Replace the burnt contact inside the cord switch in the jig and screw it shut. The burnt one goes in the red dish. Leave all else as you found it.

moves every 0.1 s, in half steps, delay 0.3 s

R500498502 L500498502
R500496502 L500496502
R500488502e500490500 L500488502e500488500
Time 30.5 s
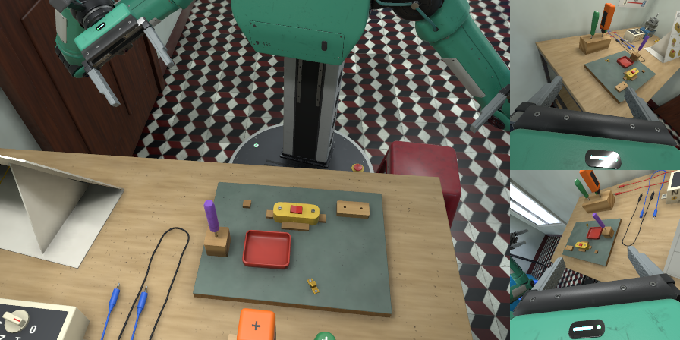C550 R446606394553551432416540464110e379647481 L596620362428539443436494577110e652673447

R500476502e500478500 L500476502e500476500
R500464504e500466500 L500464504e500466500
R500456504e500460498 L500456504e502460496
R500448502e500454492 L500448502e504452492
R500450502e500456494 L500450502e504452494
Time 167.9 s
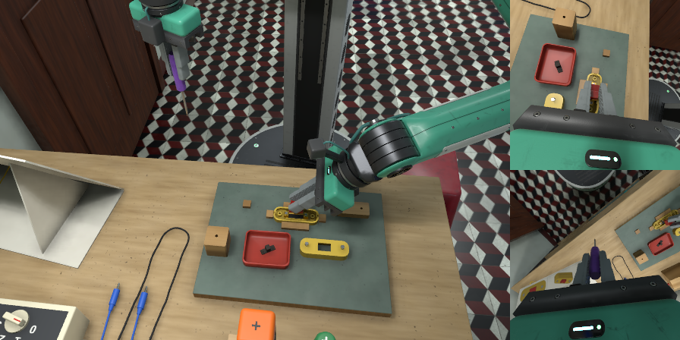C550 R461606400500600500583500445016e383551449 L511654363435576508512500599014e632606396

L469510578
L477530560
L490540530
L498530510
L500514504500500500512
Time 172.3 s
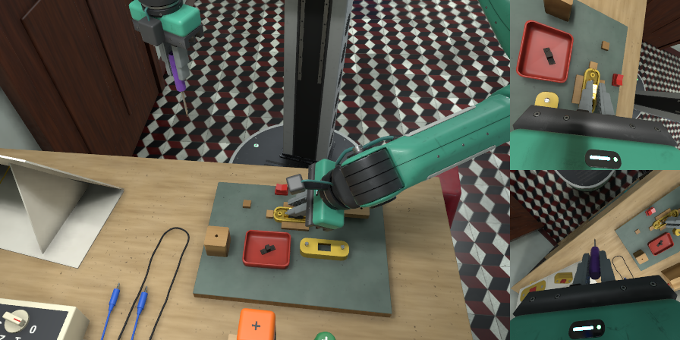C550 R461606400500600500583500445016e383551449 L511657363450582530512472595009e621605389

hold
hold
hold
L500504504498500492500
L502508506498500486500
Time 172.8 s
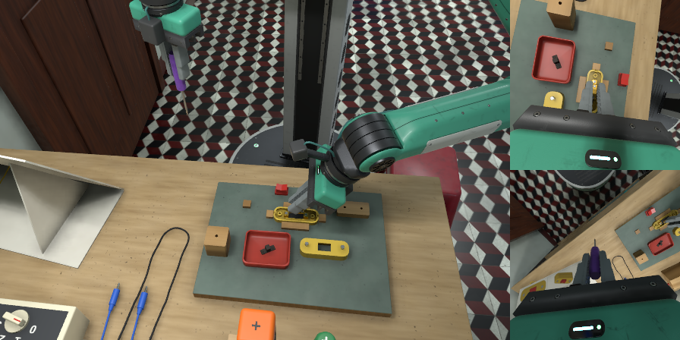C550 R461606400500600500583500445016e383551449 L511656363447585507512500599009e627604391

L500508506498500482500
L498504502498500482500
L500502500498500488500
L500502502
L500500502
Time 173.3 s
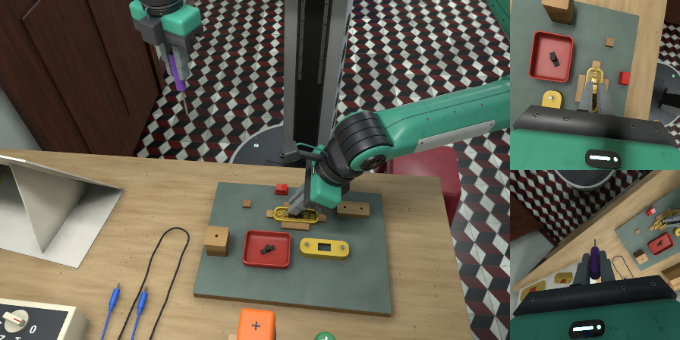C550 R461606400500600500583500445016e383551449 L511658363455589506512500599009e624604389

L498500500
L498500498
L498500498
L498500500500500506500
L500498502500500512500
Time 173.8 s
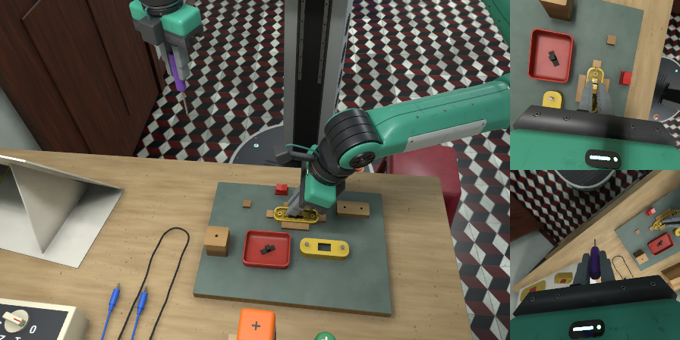C550 R461606400500600500583500445016e383551449 L511659363460591505512500599009e622603388

L502498504500500514500
L504500504502500514500
L502500502502500512500
L502500502502500510500
hold
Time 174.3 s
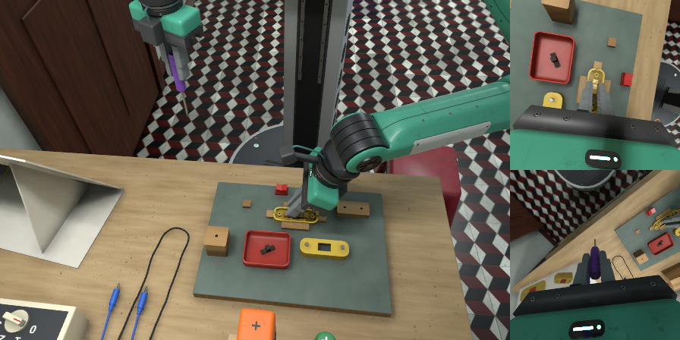C550 R461606400500600500583500445016e383551449 L510659363454588506512500599009e624604389

hold
hold
L500500502500500500510
L500500502500500500508
hold
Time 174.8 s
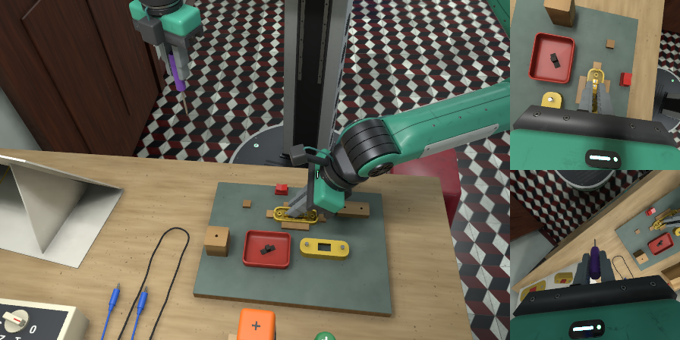C550 R461606400500600500583500445016e383551449 L511659363447585507512500599009e627605392

hold
hold
hold
L500474504
L498454512500500502508
L484462544500500512500
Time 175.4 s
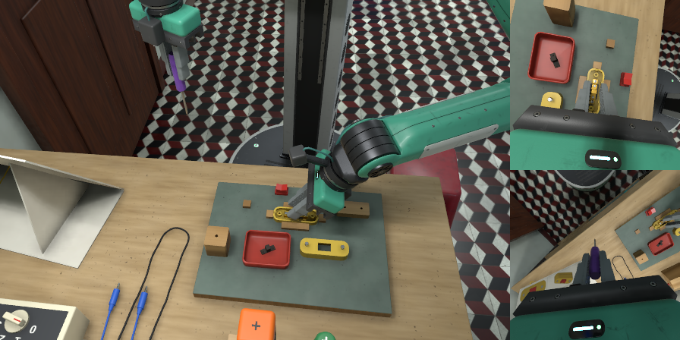C550 R461606400500600500583500445016e383551449 L511659363448585507512500599017e627605392

L471480576502498522508
L473496576502498520500
L479504556502500514500
L488504530502500508500
L496502510500500504500
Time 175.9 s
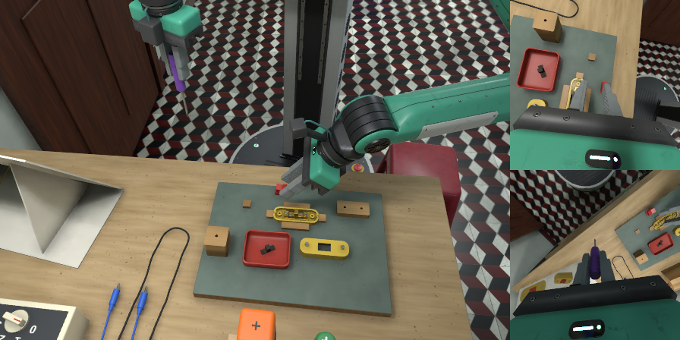C550 R461606400500600500583500445016e383551449 L507652372441580507512500599028e630606394

hold
L502498502
L502500502
L500510502
L500520502500502500500
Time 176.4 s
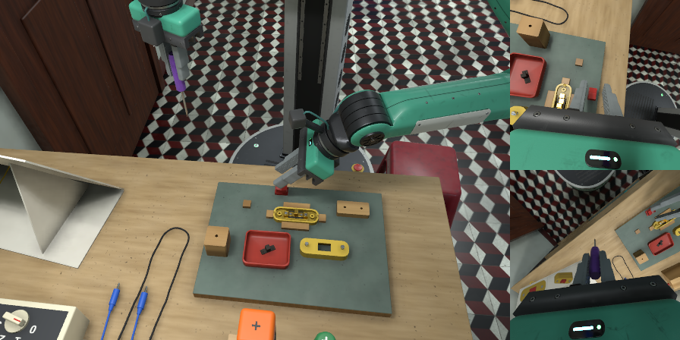C550 R461606400500600500583500445016e383551449 L505653379435576507511500599028e631609397

L500524502
L500524502
L500518502
L500512502
L500508500
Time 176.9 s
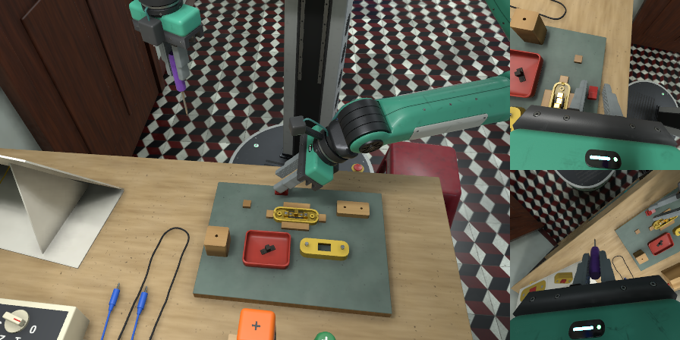C550 R461606400500600500583500445016e383551449 L505658379435576508512500599028e631610398

L502504500500500500472
L502500502
hold
L500498502
Le496494494
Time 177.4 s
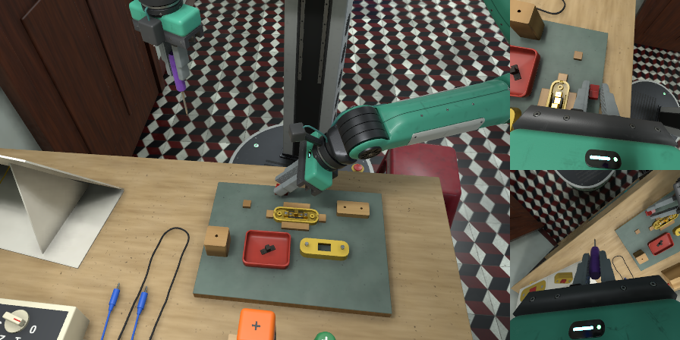C550 R461606400500600500583500445016e383551449 L505661379435576508512500599015e630611398

hold
hold
hold
hold
L502474500
L504454492
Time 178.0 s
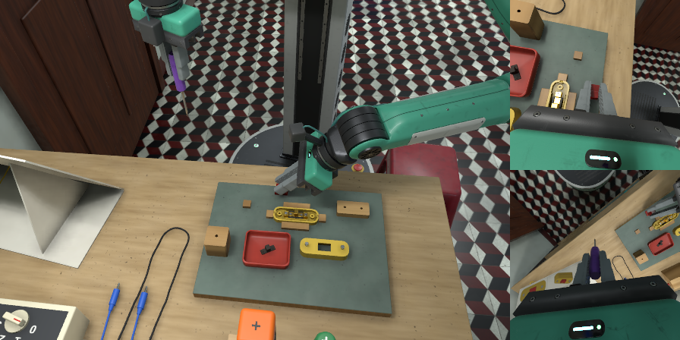C550 R461606400500600500583500445016e383551449 L505661379435576508512500599014e630610398

L516460460
L529480430
L529494428
L522504448
L510502474
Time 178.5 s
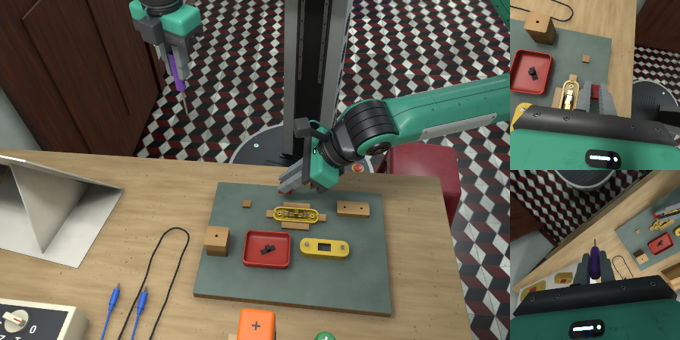C550 R461606400500600500583500445016e383551449 L507654372435576508512500599014e632607396

L502498494
L500498502
hold
L500500502502500498500
L496502500510500486500
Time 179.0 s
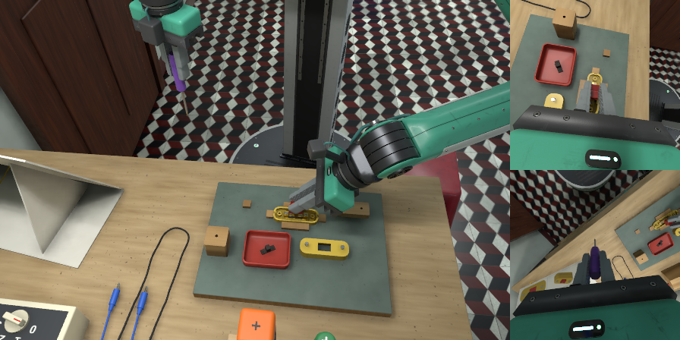C550 R461606400500600500583500445016e383551449 L511654363435576508512500599014e632605395

L494502500518500476500
L494504500522500472500
L496504500520500474500
L498500500512500484500
hold
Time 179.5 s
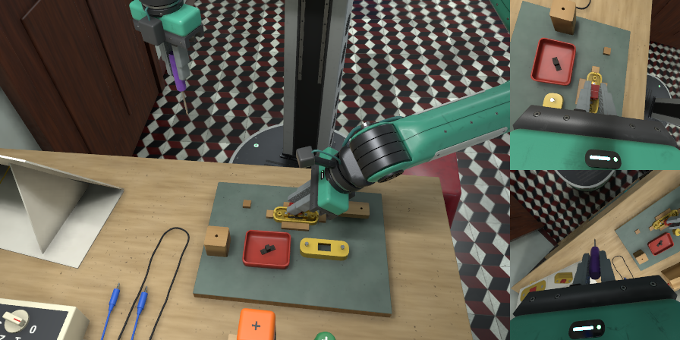C550 R461606400500600500583500445016e383551449 L510655362442580514512492599014e628604391

hold
hold
hold
L500502502
L502504502498500500500
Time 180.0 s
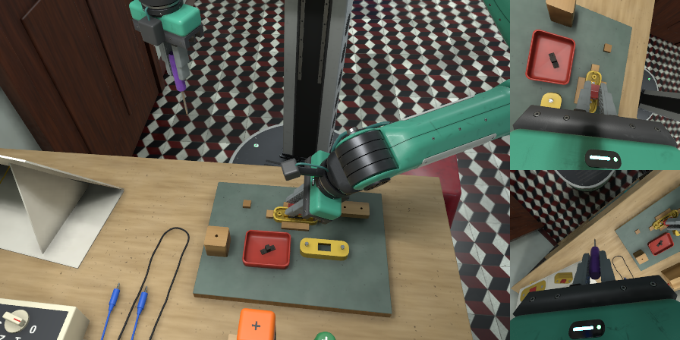C550 R461606400500600500583500445016e383551449 L510656362452585522510481598014e622603387

hold
L504498502
L504498504
L502498504498500502500
L502500504492500512500
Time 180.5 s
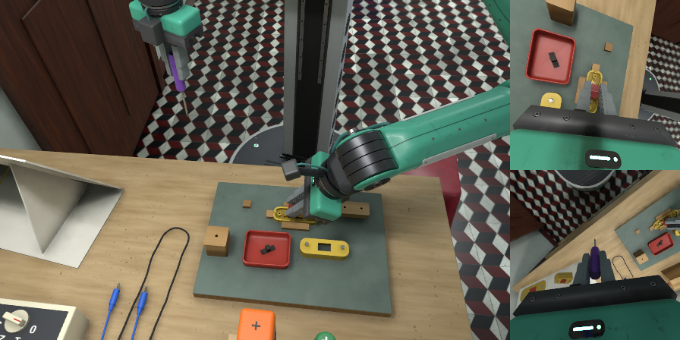C550 R461606400500600500583500445016e383551449 L510656362452585521510481598014e622603387

L504500506484500520500
L504498508480500524500
L504498504480500526500
L502500502486500520500
L500502502
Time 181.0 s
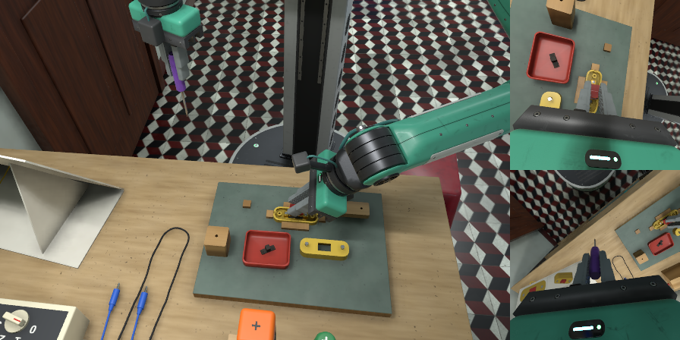C550 R461606400500600500583500445016e383551449 L511657363446583516511488599014e626604391

hold
L498502500500500500500
hold
hold
L500498502500500500512
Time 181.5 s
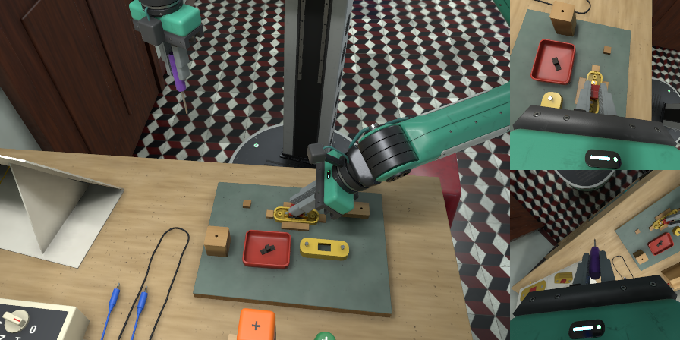C550 R461606400500600500583500445016e383551449 L511657363435576508512500599014e632606395

hold
L500498502
hold
hold
L500480502
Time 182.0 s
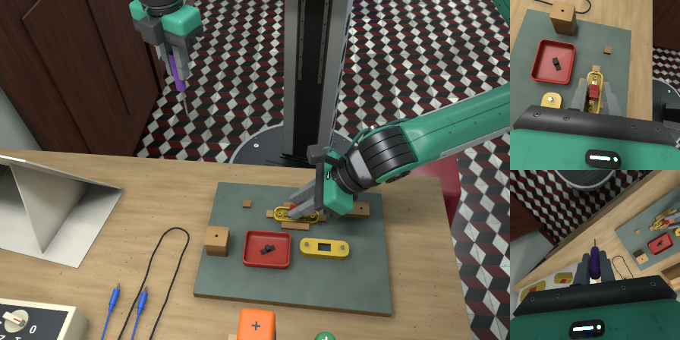C550 R461606400500600500583500445016e383551449 L511657363435576508512500599026e632606395

L504464496500500500508
L520468470500500502500
L537482444500500502510
L547492430500500502500
L547498428500500504503
L536506446
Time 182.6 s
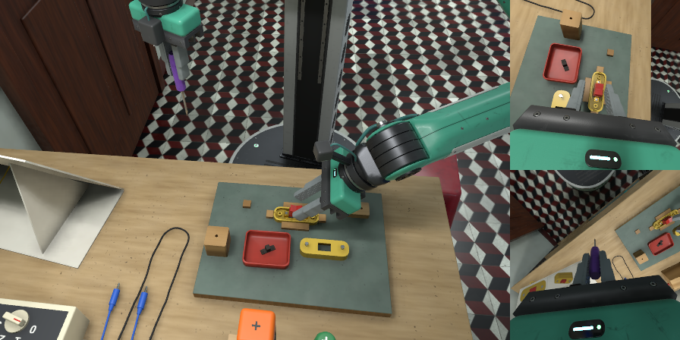C550 R461606400500600500583500445016e383551449 L514652358435575508512500599043e633603395

L522510466
L508508486
hold
hold
hold
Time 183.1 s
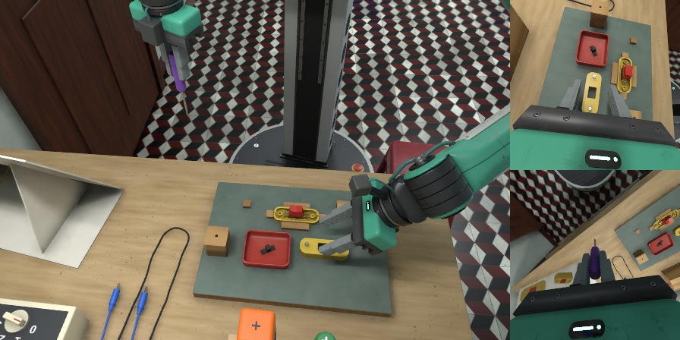C550 R461606400500600500583500445016e383551449 L523653343433574508512500599048e635602394

L500510502
L498522504
L498526504
L500524502
L500520502
L500514504
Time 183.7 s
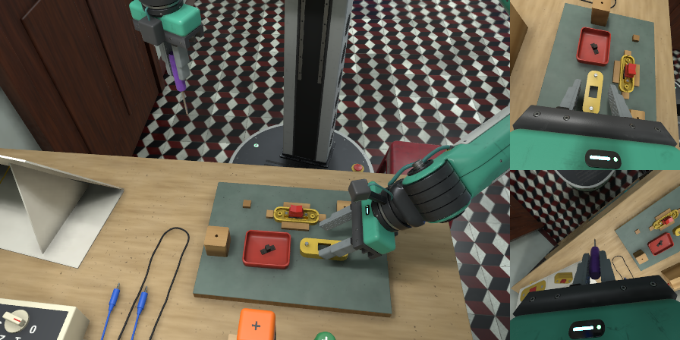C550 R461606400500600500583500445016e383551449 L523656343433574508512500599048e634603395

L500506502
L500502502500500500460
L500498502500500500460
L500498502500500500460
L500498502500500500490
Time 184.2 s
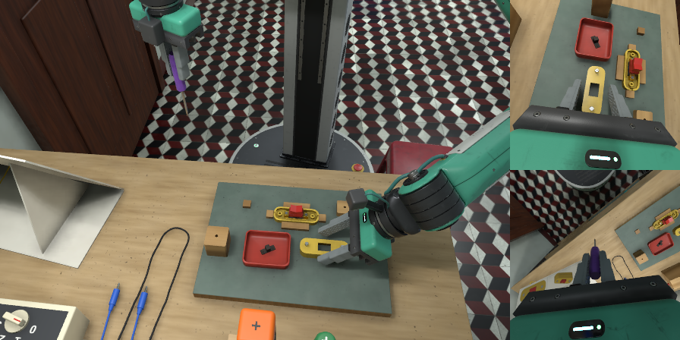C550 R461606400500600500583500445016e383551449 L523661343433574508512500599048e633605395

L500498502500500500490
L500498502500500500490
hold
hold
hold
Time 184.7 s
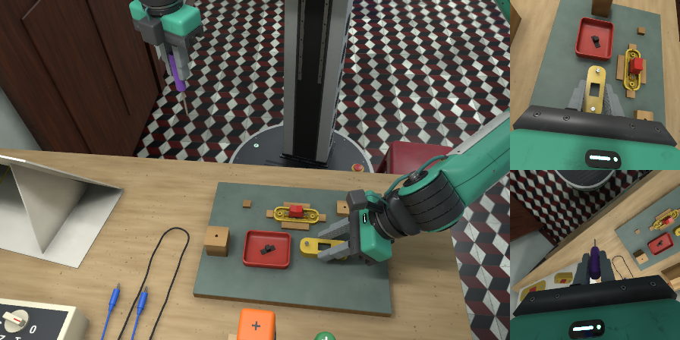C550 R461606400500600500583500445016e383551449 L523661343433574508512500599031e633605395

hold
hold
L500472502
L498448506
L484446528
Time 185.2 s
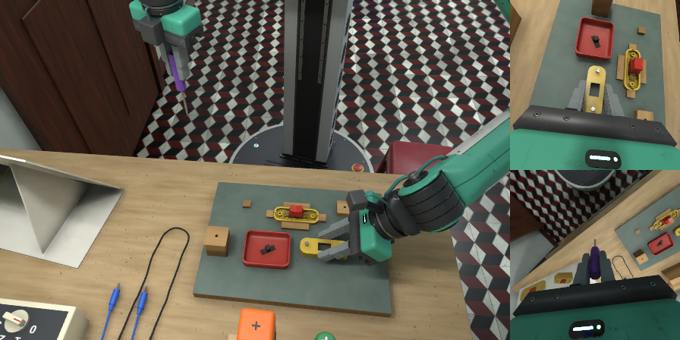C550 R461606400500600500583500445016e383551449 L523661343433574508512500599031e633605395

L467460556
L455480578
L449496584
L461518564
L480534536
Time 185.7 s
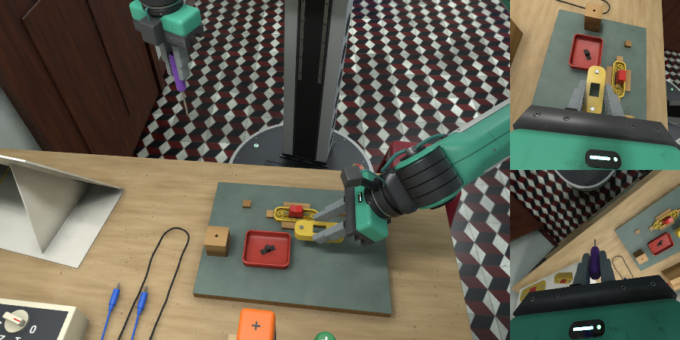C550 R461606400500600500583500445016e383551449 L521652347433574508512500599031e635602395

L494524514
hold
hold
L500498502
L500498502496500500500
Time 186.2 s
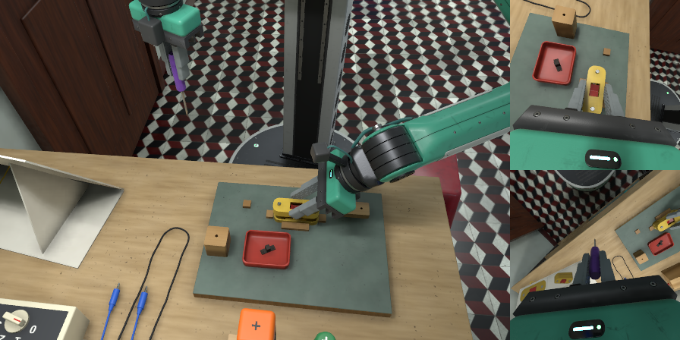C550 R461606400500600500583500445016e383551449 L511656363433574508512500599031e633606396

L498498502484500492500
L500498504474500484500
L500496504470500484500
L500498502474498486500
L500500500484498492500
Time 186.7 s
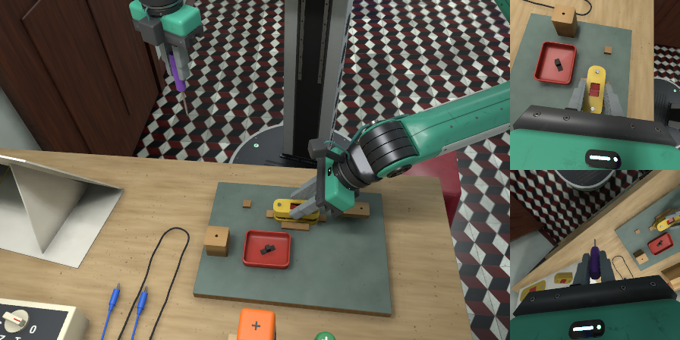C550 R461606400500600500583500445016e383551449 L511656363436577502512507599031e633605396

L500502500494500496500
hold
L502500500502500502500
L502500500512500508500
L502502502524500514500
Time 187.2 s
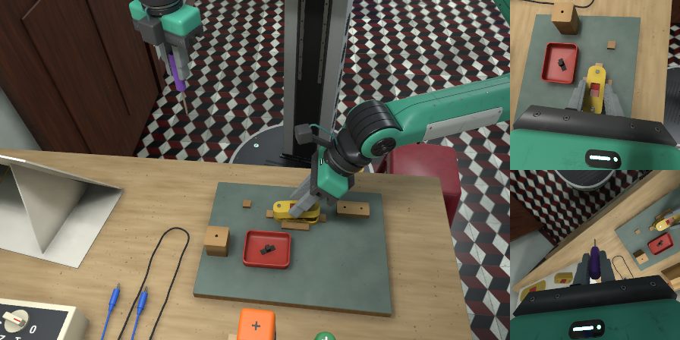C550 R461606400500600500583500445016e383551449 L511657363443582490513521597031e632605395

L500502502530500516500
L500500502528500516500e500500500
L498500504518500510500
L500500504506500504500
L500500504
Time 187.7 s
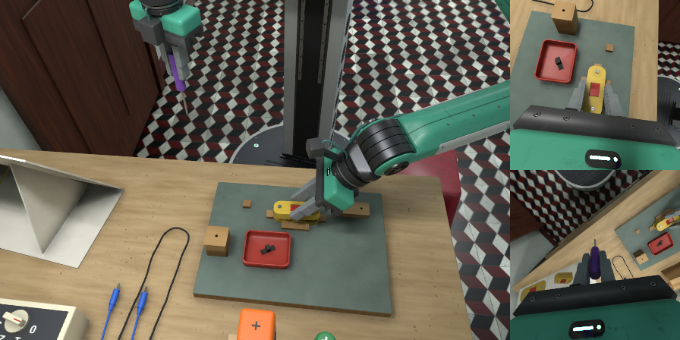C550 R461606400500600500583500445016e383551449 L512657363435576504512505599031e633605396

L500500502
hold
L500502502
hold
L500502502
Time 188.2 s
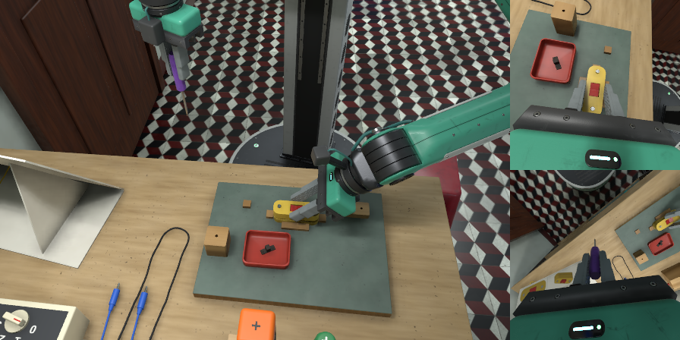C550 R461606400500600500583500445016e383551449 L511658363433574508512500599031e633605396

L500502502
L500502502
hold
hold
hold
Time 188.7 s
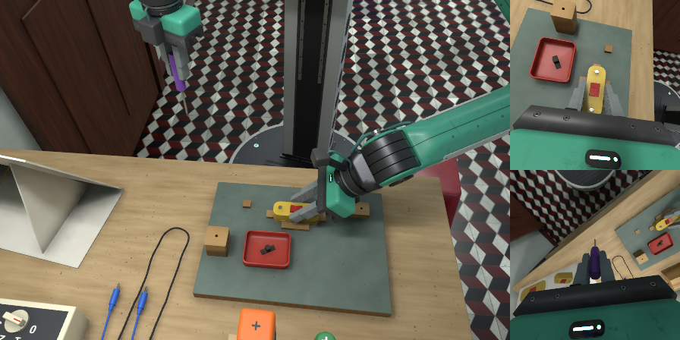C550 R461606400500600500583500445016e383551449 L511659363433574508512500599031e633606396

L500498502500500500515
hold
hold
hold
hold
hold
